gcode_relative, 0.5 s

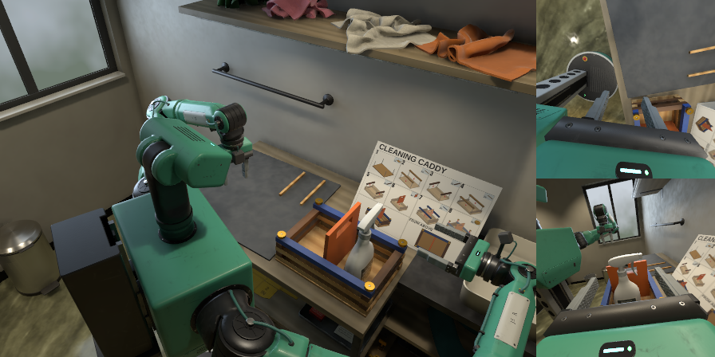R 630 -223 276, -32 95 -1, 95 32 0, 104. L 320 277 281, -1 0 -100, 100 1 -1, 60. Base. Camera -67 -596 1000, 40 69 -61, 86 -51 -2

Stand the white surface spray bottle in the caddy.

T1 G91 G1 X-0.3 Y1.1 Z-0.8
